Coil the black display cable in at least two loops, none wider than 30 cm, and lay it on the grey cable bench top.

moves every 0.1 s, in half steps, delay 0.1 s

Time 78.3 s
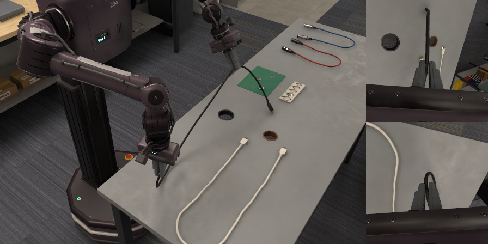C541 R482710430500600501404499528006e413612440 L547683533545582466568443453006e518609629

R540544527501438498500e551536519 L460568501487502481500e504560515
R534542522501444498500 L458568501490502484500e501558512
R527540517499452497500e542530523 L457568502491500487500e498560514
R520536514499464497500e531536514 L456566504491500491500e493554516
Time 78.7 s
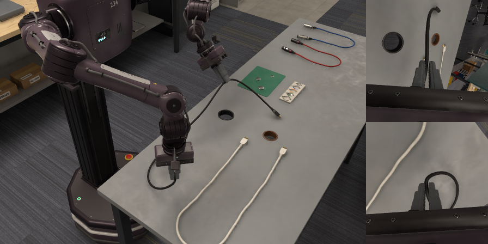C541 R492720435500600502402500479006e425618444 L539699533556571458558430459006e519623633

R515532511500472500500e525532513 L456564504494502493500e493550516
R510526507500478500500 L458558505496502494500e497540503
R508524506501482498500 L458556505e508528482
R506524505499486497500 L461552504498502495500e523524453
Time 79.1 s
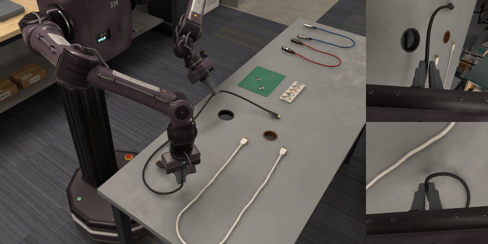C541 R497728438499600501410500457006e430624447 L529713534560566455554425462006e517634636

R502524505500488500500 L461550504e526534442
R503518503500490500500e516522509 L463546505500502496500e524544438
R501514503e507524508 L467540505e516542446
R497512501501498498500e505518504 L472530505499502497500e509536460
